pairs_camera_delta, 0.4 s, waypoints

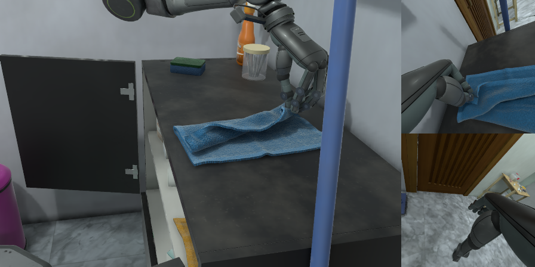R -266 306 22, -4 89 46, 88 25 -40, 114, tips 18 -13 147, 25 124 148, 5 125 149, -15 125 145, -33 123 122. L 192 -59 786, -3 90 44, -72 -32 61, 0, tips 14 -44 149, 20 -60 149, 4 -63 150, -15 -57 144, -32 -60 130. Camera 1162, 4 -89 -46

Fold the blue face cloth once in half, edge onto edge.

R: position x=+0 y=+1 z=+0 rotation rx=+0.0 ry=+0.0 rz=-0.1 | L: position x=+25 y=+19 z=-22 rotation rx=+0.0 ry=-7.0 rz=-4.4 thumb thumb_x=+8 thumb_y=-37 thumb_z=-15 index index_x=+3 index_y=+18 index_z=-7 middle middle_x=+1 middle_y=+10 middle_z=-5 ring ring_x=+0 ring_y=+0 ring_z=+0 little little_x=+0 little_y=+0 little_z=+0
